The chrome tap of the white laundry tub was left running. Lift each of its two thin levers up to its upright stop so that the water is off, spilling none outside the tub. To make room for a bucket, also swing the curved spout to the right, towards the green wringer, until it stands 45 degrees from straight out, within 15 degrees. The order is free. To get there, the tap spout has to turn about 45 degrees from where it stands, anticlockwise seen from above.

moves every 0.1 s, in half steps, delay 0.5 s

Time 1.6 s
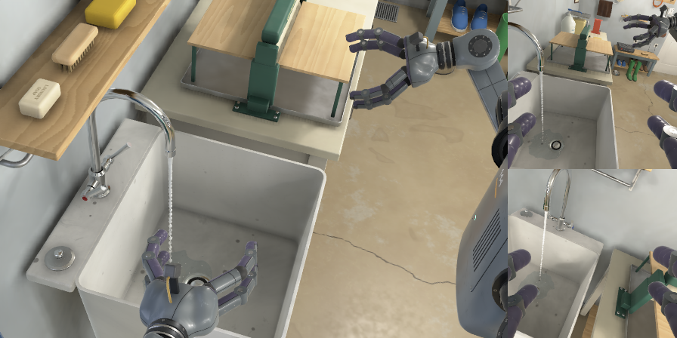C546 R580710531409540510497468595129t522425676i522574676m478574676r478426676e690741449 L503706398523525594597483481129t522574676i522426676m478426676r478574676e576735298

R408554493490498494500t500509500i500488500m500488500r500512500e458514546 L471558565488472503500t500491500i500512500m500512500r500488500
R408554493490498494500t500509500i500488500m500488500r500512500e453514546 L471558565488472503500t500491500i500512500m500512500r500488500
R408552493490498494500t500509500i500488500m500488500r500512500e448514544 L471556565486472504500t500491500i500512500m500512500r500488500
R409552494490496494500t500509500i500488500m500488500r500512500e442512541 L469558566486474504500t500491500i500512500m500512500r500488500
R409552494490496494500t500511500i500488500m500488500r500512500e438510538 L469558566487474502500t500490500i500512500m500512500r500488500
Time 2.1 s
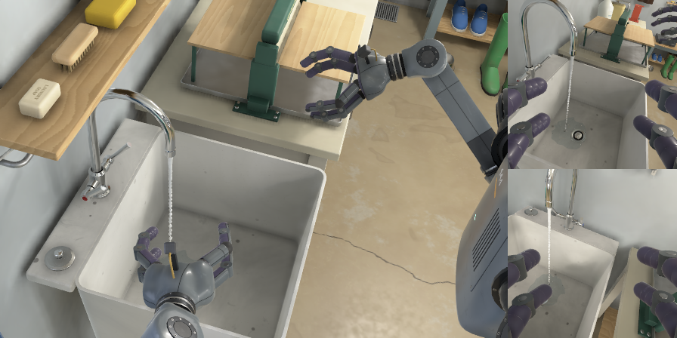C546 R556724529411545504492476597100t522436676i522556676m478556676r478444676e684744461 L494722414501536593599485505102t522564676i522443676m478443676r478557676e578737301

R408554493490498494500t500512500i500488500m500488500r500512500e434510533 L469558566487472502500t500488500i500512500m500512500r500488500e489512547
R408554493492498493500t500512500i500487500m500487500r500513500e431508528 L468560568488472503500t500488500i500513500m500513500r500487500e490514553
R410552492492498493500t500512500i500487500m500487500r500513500e430506524 L466560569488474503500t500488500i500513500m500513500r500487500e487512561
R410552492491498495500t500512500i500487500m500487500r500513500e428504521 L465560567488476503500t500487500i500513500m500513500r500487500e485510567
R410554492491498495500t500512500i500487500m500487500r500513500e427502514 L464560568490480502500t500487500i500513500m500513500r500487500e485508571
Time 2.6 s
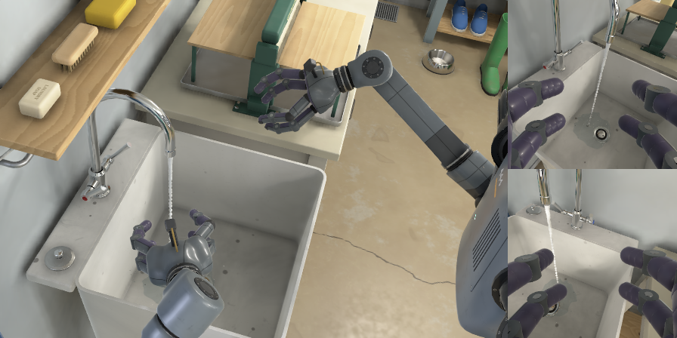C546 R531739527414551496488486598067t522451676i522538676m478538676r478462676e670748473 L485739432478547585595490531069t522550676i522461676m478461676r478539676e576740308

R410556492494498496500t500512500i500494500m500494500r500506500e425500511 L461560567490482502500t500487500i500506500m500506500r500494500e487504575
R412556491496500497500t500512500i500495500m500495500r500505500e427498506 L460556565493484503500t500487499i500506499m500506499r500495499e485500576
R413554490496500497500t500503500i500497499m500497499r500503499e428496503 L461554563495488503500t500498499r500496499e483494572
R416554486t500506497i500487495m500487495r500513495e428494498 L458554562496492502500t500494497i500514495m500514495r500486495e478488570
R418554486497500499500t500505500i500499500m500499500r500501500e431492495 L456554561t500496500i500501500m500501500r500499500e473480570
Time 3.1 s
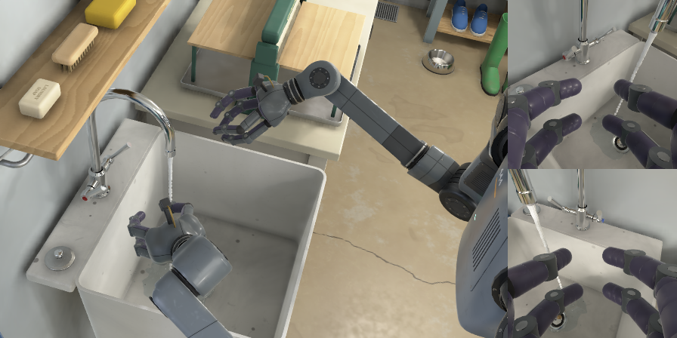C546 R506754524417555490485495599028t522471676i522519676m478519676r478481676e651749481 L475755450458554573585496552029t522529676i522481676m478481676r478519676e572743323

R421556487t500506498i500493497m500493497r500507497e432490492 L457552558t500497501
R422554488t500512495i500485492m500483491r500517491e434486491 L459548555t500498501
R430544487t500501500i500501500m500499500r500500499e441486492 L462540547t500497499i500505498m500506498r500494498
R443530492t500499502i500507503m500505502r500495502e449484495 L467528538t500489495i500517492m500517492r500483492
R455520493t500499502i500508503 L472516529t500498500i500503499m500503499r500496499
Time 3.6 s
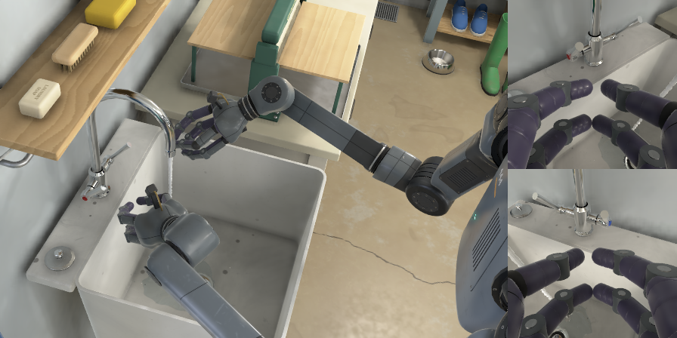C546 R482770521419557486483500599003t522485675i522507674m478508674r478492674e631748483 L463771468450557565579500561003t522516674i522493674m478492674r478508674e567742343

R463512496i500504502m500503501 L477508522t500502502i500494503m500496502r500504502
R475506499 L484506514i500493503m500495502r500505502
Lm500497501r500503501
Li500498500
hold
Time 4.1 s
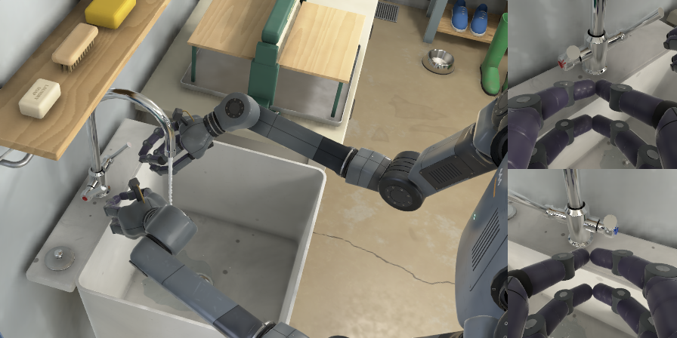C546 R464782519419558486483501599001t522488675i522509675m478510675r478490675e614745482 L453782481450557565579500561000t522510674i522495673m478493674r478507674e559734359

hold
hold
R493494503 L493496503
R487488506500502500500 L486488507
R484480508 L482482509500498500500
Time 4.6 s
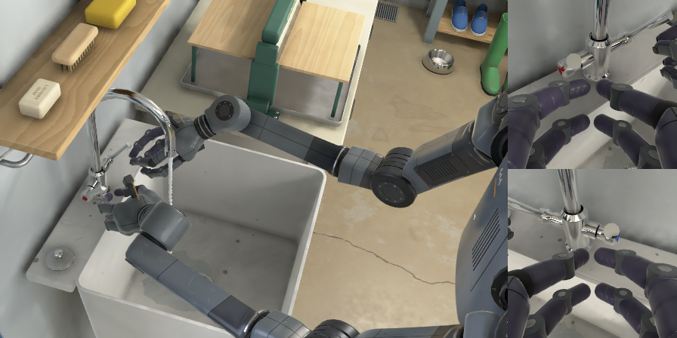C546 R459783518419557486483500599004t522488676i522512676m478512676r478488676e609742482 L450783483450557565579500561005t522512676i522488676m478488676r478511676e556730364

R483480506 L483482506499494498500
R477474507i500501500 L477474508500490500500
R470470507 L471470514501490502500
R468474506i500503500 L471472514501488502500i500497502
R466478507i500504501e465480501 L469476515501488502500i500496502e476462520
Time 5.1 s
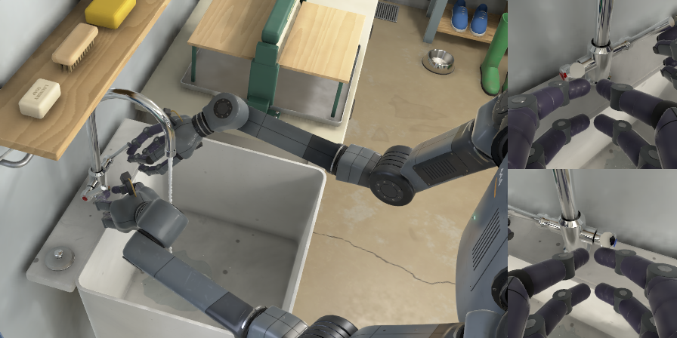C546 R457781519419557487484500599004t522488676i522511676m478512676r478488676e607741482 L448781484450557565579500561005t522512676i522488676m478488676r478511676e555728366

R466482507 L468480513501492502500i500495502e469454519
R468488506i500505502 L466488507500494500500i500493503e474452524
R469494506i500506503 L469494506e482456526
R476496505 L475496503i500490504
R480496500i500509505 L483498501i500488505
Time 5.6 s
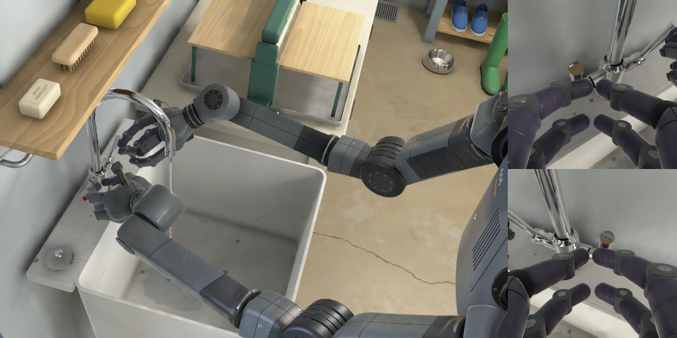C546 R451777521420558487484501599002t522488676i522509674m478512676r478488676e602738485 L442777487444558560573500568002t522512676i522491675m478488676r478511676e552723370

Ri500511505 Lt500499500i500486506
R480496496i500513506 L485498501i500484506
Ri500514506 Li500483506
R483496497t500496500i500520507m500505500r500496500 L487498500t500503500i500477507m500496500r500504500
R495494494t500488500i500532506m500513500r500487500 L498494496t500511500i500465506m500488500r500512500
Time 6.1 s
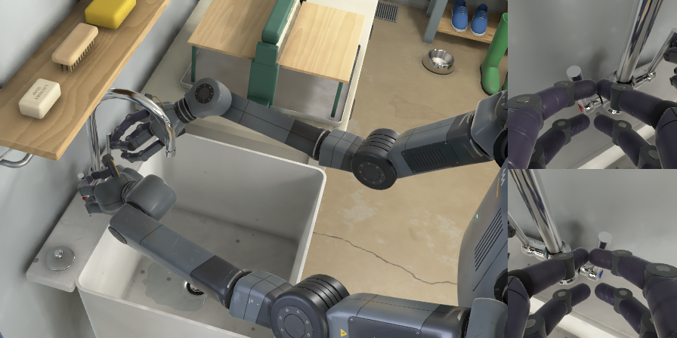C546 R447775523419558487484501599000t522488676i522506673m478512676r478488676e595733486 L437775489442558558571500571000t522513676i522495673m478488676r478511676e547713376

R511490490t500480500i500545504m500520500r500480500 L514490487t500519500i500452504m500480500r500520500e496526453
R531482494502502499500t500481500i500550501m500520500r500480500 L527484474t500524500i500442500m500475500r500525500e491532425
R547476496i500545499 L539480462500502500500t500525499i500436494m500473500r500527500e492536413
R561470489500502500500i500503499 L551472458501506497500t500525500i500471496m500473500r500527500e493528406
R577452495498504501500i500484500 L558460446501506497500t500525500i500492500m500473500r500527500e492518393
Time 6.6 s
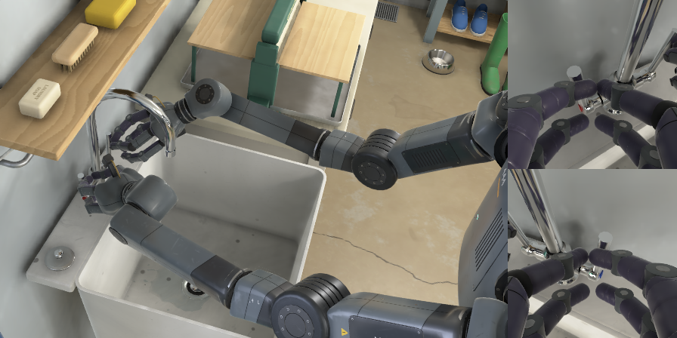C546 R447775523419557487484500599003t522485676i522507673m478514676r478486676e595733485 L437775489442557558571500571001t522514676i522494674m478486676r478514676e547713376

R589442496498504501500i500480501 L563450437499508498500t500524499i500497503m500473499r500527499e498516393
R590436495500504500500i500488500 L562450431499508498500t500526499i500489503m500474499r500527499
R589438491499504498500e572522497 L557448429499508498500t500522500i500485502m500478500r500522500
R583438489499504498500e565518493 L554450426499508498500t500511501m500486500r500514500
R584438491500506500500e565514496 L555450425499508498500t500505500i500496500
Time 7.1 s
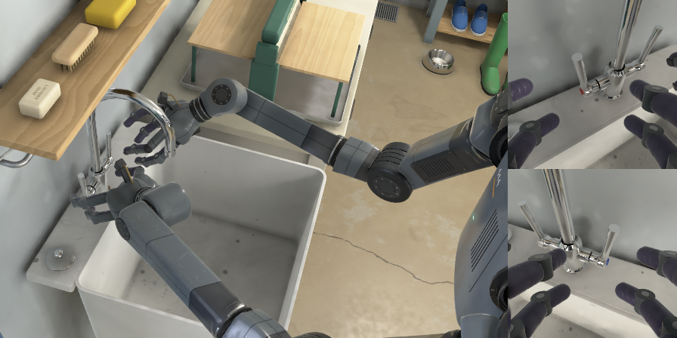C546 R458769520419557489486499599070t522464676i522553676m478536676r478464676e607741484 L447769480442557559572500570106t522553677i522428672m478448677r478552677e545721356

R587438492500506500500e563510497 L557448429499508498500t500503499
R584438485497504499500e557506495 L560446430499508498500t500502499
R571440473497504499500e545506492 L559446428499508498500
R548448455499506498500e529506486 L555450430499508498500
R517460437499506498500e508506481 L551454434502508499500
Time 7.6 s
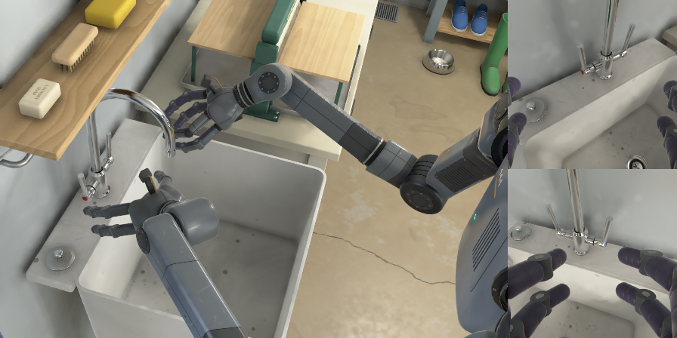C546 R482752519418557494492499600054t522464676i522537676m478536676r478464676e627748483 L463754461446557562576501565151t522586677i522413676m478413676r478587676e547724328

R487470426500504500500e489506481 L544460444502506499500
R469482426500504500500e475506481 L533472458499504498500
R455494437e463504482 L520482477
R446506457e458500487 L509494491499502498500
R442516476500500500500e456496492 L502500499
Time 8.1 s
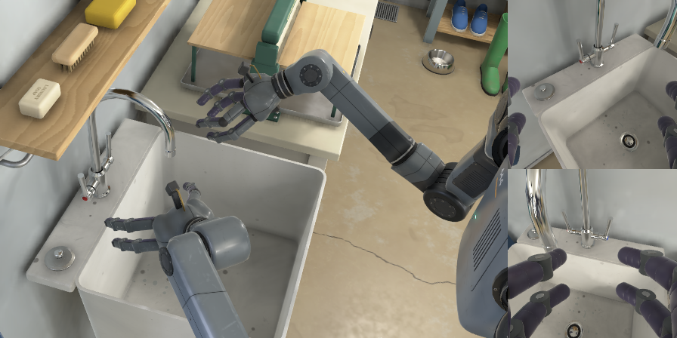C546 R500736512418557499498500600054t522464676i522537676m478536676r478464676e641750481 L479740442451557566580501560151t522588676i522413676m478412676r478588676e552720304

R441520492e459494497
R445522500e462494500
R457518503500500500500e469494499
R473512504
hold
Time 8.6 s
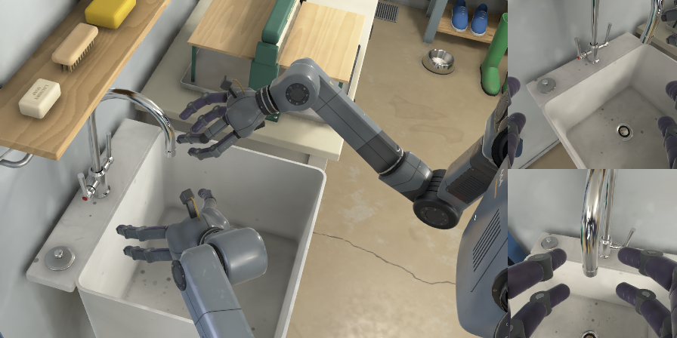C546 R489734495418557501501500600054t522464676i522537676m478536676r478464676e634751476 L485734434453557567582500558151t522588676i522413676m478412676r478588676e556715293

R498500501
hold
hold
R503500512500496500500
R505500524500492500500
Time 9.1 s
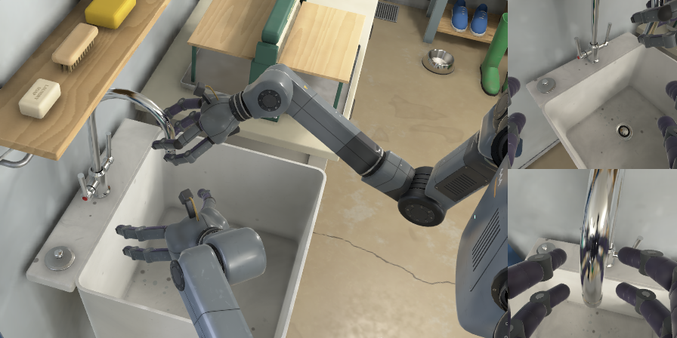C546 R478739495418558501501500600054t522464676i522537676m478536676r478464676e625750475 L485734434453557567582500558151t522588676i522413676m478412676r478588676e556715293

R505500535500488500500
R507500543500484500500e498490529
R506500555500480500500e492486535
R501500564498478501500e487480544
R495500569498476501500e478474548
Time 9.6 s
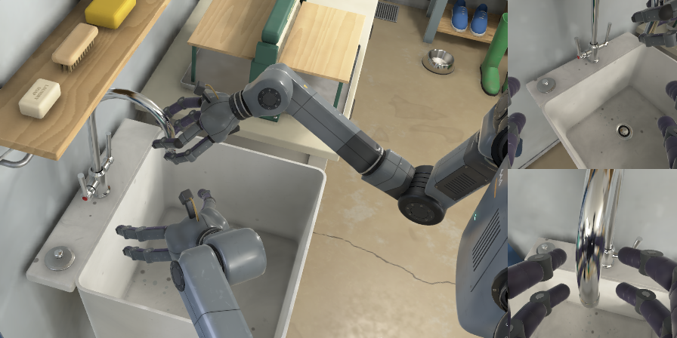C546 R478739497418558499499500600054t522464676i522537676m478536676r478464676e625749476 L485734434453557567582500558151t522588676i522413676m478412676r478588676e556715293

R491500570500474500500e469470548
R486500569500474500500e460466546
R481500568500476500500r500502500e454460544
R475498565500476500500e447454543
R472498558501478502500e445450537
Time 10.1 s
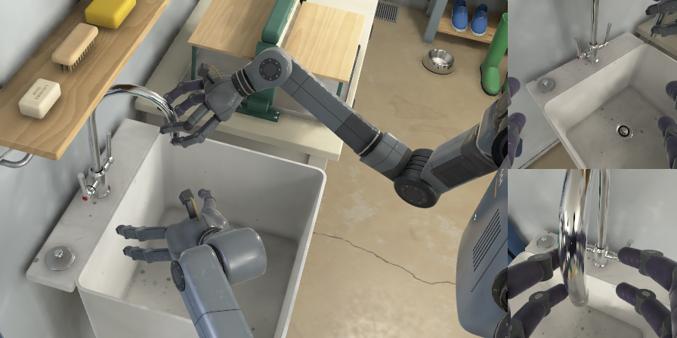C546 R479739510420558485482500598054t522464676i522537676m478536676r478462676e623746486 L485734434453557567582500558151t522588676i522413676m478412676r478588676e556715293

R477500544501482502500r500502500
R483500530502488499500
R492500515502496499500r500502500 L502500499
R497498504
hold
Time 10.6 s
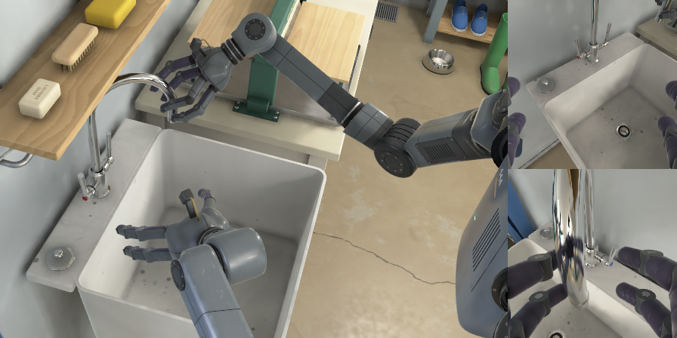C546 R474738528426557465458501591054t522464676i522537676m478536676r478463676e612735498 L485734434453557567582500558151t522588676i522413676m478412676r478588676e556715293

hold
R512492506t500496500i500503500m500504500r500498500
R527480511t500487500i500512500m500512500r500487500
R544466519t500480500i500520500m500520500r500479500
R558458524t500476500i500525500m500525500r500474500
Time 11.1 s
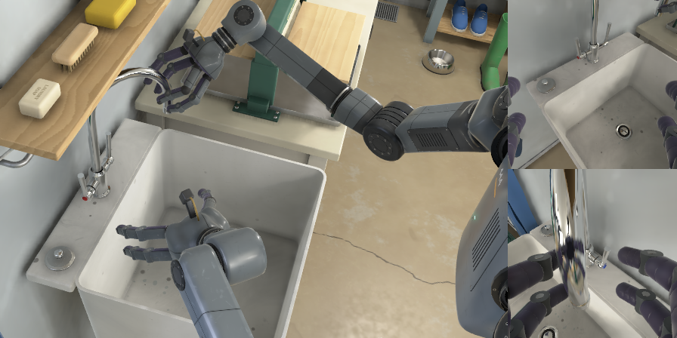C546 R471738533428557460451500587054t522464676i522537676m478536676r478464676e604727503 L485734434453557567582500558151t522588676i522413676m478412676r478588676e556715293

R566448533t500479500i500526500m500526500r500474500e529500519
R568446536t500477499i500526499m500526499r500474499e525496521
R563446541t500480500i500523499m500522499r500477499e525490524
R558452539m500515499e521486526
R545462530t500493501m500507500
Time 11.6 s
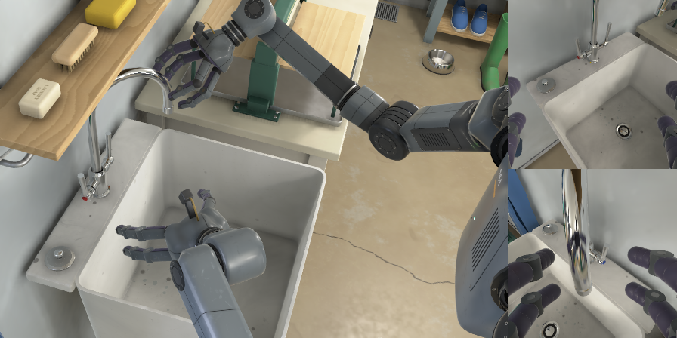C546 R478733536428557461452500588086t522447676i522552677m478552676r478448677e608728505 L485734434453557567582500558151t522588676i522413676m478412676r478588676e556715293

R529476519t500495499
R515488508
R504496503t500499499
hold
hold
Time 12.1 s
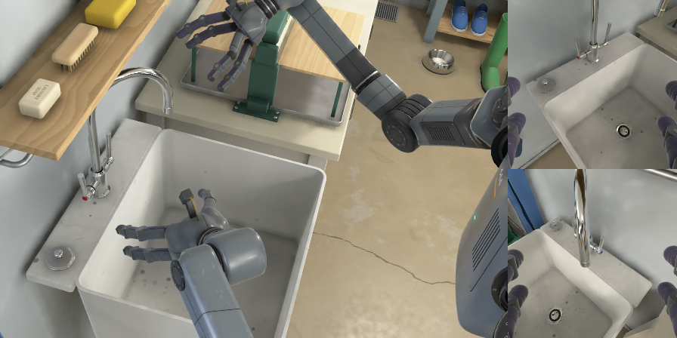C546 R495719547428557461452500588151t522416676i522587676m478587675r478413676e616727511 L485734434453557567582500558151t522588676i522413676m478412676r478588676e556715293

hold
hold
hold
hold
hold
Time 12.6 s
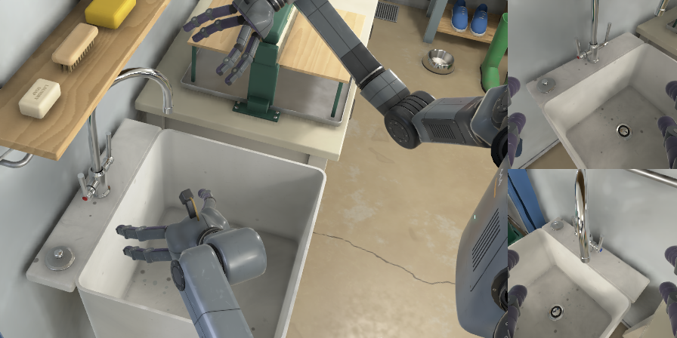C546 R498717548428557460452500588151t522412675i522588676m478588676r478412676e617726513 L485734434453557567582500558151t522588676i522413676m478412676r478588676e556715293

hold
hold
hold
hold
hold
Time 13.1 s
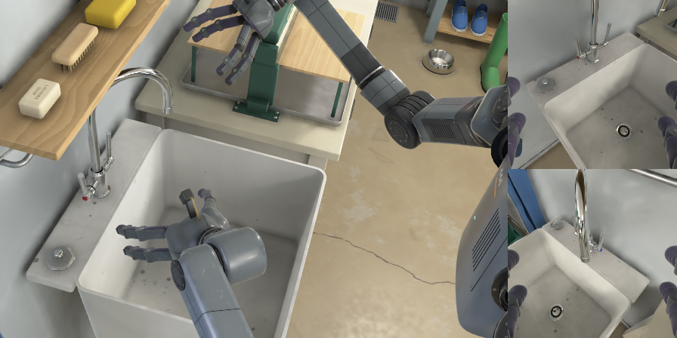C546 R498717548428557460452500587151t522412675i522588676m478588676r478412676e617726513 L485734434453557567582500558151t522588676i522413676m478412676r478588676e556715293

hold
hold
hold
hold
hold
